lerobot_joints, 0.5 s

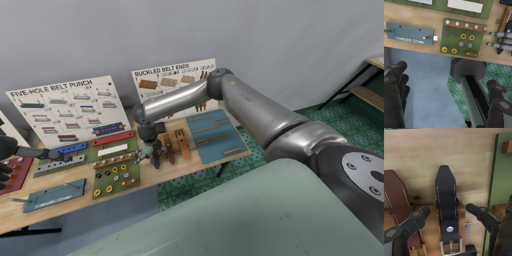R joints 83 7 -106 90 -67 -7 87, 463 52 55, 1 10 -99, 8 99 10, 59, tips 0 -39 145, 23 100 132, 0 38 147, -23 102 130. L joints 153 61 -135 128 -84 29 -123, 400 340 346, 0 0 -100, 0 -100 0, 126, tips 0 76 145, 23 -74 147, 0 -74 147, -23 -74 147. Torso joints 787. Base. Head -22 54. Camera 123 -25 704, 54 -22 -81, -37 -93 0
{"right_j1.pos": 82.8, "right_j2.pos": 6.8, "right_j3.pos": -106.0, "right_j4.pos": 90.3, "right_j5.pos": -67.2, "right_j6.pos": -7.3, "right_j7.pos": 87.1, "right_grip.pos": 47, "right_thumb_x.pos": 0.0, "right_thumb_y.pos": -39.0, "right_thumb_z.pos": 145.0, "right_index_x.pos": 23.0, "right_index_y.pos": 99.6, "right_index_z.pos": 131.9, "right_middle_x.pos": 0.0, "right_middle_y.pos": 37.9, "right_middle_z.pos": 146.9, "right_ring_x.pos": -23.0, "right_ring_y.pos": 101.8, "right_ring_z.pos": 129.6, "left_j1.pos": 152.8, "left_j2.pos": 60.5, "left_j3.pos": -135.4, "left_j4.pos": 127.5, "left_j5.pos": -83.9, "left_j6.pos": 28.6, "left_j7.pos": -123.2, "left_grip.pos": 100, "left_thumb_x.pos": 0.0, "left_thumb_y.pos": 75.7, "left_thumb_z.pos": 144.9, "left_index_x.pos": 23.0, "left_index_y.pos": -74.0, "left_index_z.pos": 146.6, "left_middle_x.pos": 0.0, "left_middle_y.pos": -74.0, "left_middle_z.pos": 146.6, "left_ring_x.pos": -23.0, "left_ring_y.pos": -74.0, "left_ring_z.pos": 146.6, "t1.pos": 787.0, "forward.pos": 0.0, "left.pos": 0.0, "turn_left.pos": 0.0, "pan.pos": -22.0, "tilt.pos": 54.0}

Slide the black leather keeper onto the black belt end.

{"right_j1.pos": 91.5, "right_j2.pos": 14.7, "right_j3.pos": -103.3, "right_j4.pos": 100.6, "right_j5.pos": -71.1, "right_j6.pos": -1.2, "right_j7.pos": 89.8, "right_grip.pos": 81, "right_thumb_x.pos": 0.0, "right_thumb_y.pos": -62.6, "right_thumb_z.pos": 145.2, "right_index_x.pos": 23.0, "right_index_y.pos": 102.9, "right_index_z.pos": 129.1, "right_middle_x.pos": 0.0, "right_middle_y.pos": 60.4, "right_middle_z.pos": 147.0, "right_ring_x.pos": -23.0, "right_ring_y.pos": 102.2, "right_ring_z.pos": 129.2, "left_j1.pos": 153.0, "left_j2.pos": 60.4, "left_j3.pos": -135.4, "left_j4.pos": 127.5, "left_j5.pos": -84.1, "left_j6.pos": 28.9, "left_j7.pos": -123.3, "left_grip.pos": 100, "left_thumb_x.pos": 0.0, "left_thumb_y.pos": 75.7, "left_thumb_z.pos": 144.9, "left_index_x.pos": 23.0, "left_index_y.pos": -74.0, "left_index_z.pos": 146.6, "left_middle_x.pos": 0.0, "left_middle_y.pos": -74.0, "left_middle_z.pos": 146.6, "left_ring_x.pos": -23.0, "left_ring_y.pos": -74.0, "left_ring_z.pos": 146.6, "t1.pos": 785.2, "forward.pos": 0.0, "left.pos": 0.0, "turn_left.pos": 0.0, "pan.pos": -21.8, "tilt.pos": 54.1}
